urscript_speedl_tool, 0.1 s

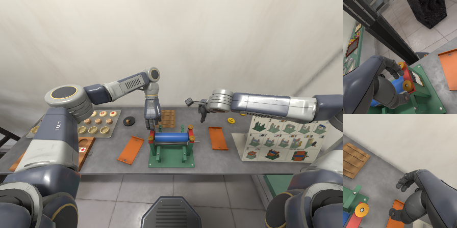R 162 462 400, 0 100 0, 10 0 99, 49, tips 15 15 124, 24 78 125, 6 79 126, -10 40 66, -22 40 59. L -102 475 359, 1 100 1, -5 0 100, 40, tips 15 -19 125, 24 -75 126, 6 -75 125, -10 -40 66, -21 -39 59. Base. Head 0 48. Camera 1522, 0 75 67, 100 0 0

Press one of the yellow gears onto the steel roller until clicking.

speedl(in_tool([-0.184, 0.194, 0.119, 0.02, 0.00, 0.86]), a=5) # right
rq_move(125) # right
set_thumb([0.000, 0.000, 0.000]) # right
set_index([0.000, 0.000, 0.000]) # right
set_middle([0.000, 0.000, 0.000]) # right
set_ring([0.000, 0.000, 0.000]) # right
set_little([0.000, 0.000, 0.000]) # right
speedl(in_tool([-0.005, 0.004, 0.001, 0.00, 0.00, 0.00]), a=5) # left
rq_move(148) # left
set_thumb([0.000, 0.000, 0.000]) # left
set_index([0.000, 0.000, 0.000]) # left
set_middle([0.000, 0.000, 0.000]) # left
set_ring([0.000, 0.000, 0.000]) # left
set_little([0.000, 0.000, 0.000]) # left
set_base([0.000, 0.000, 0.00])
set_head([0.00, 0.00])
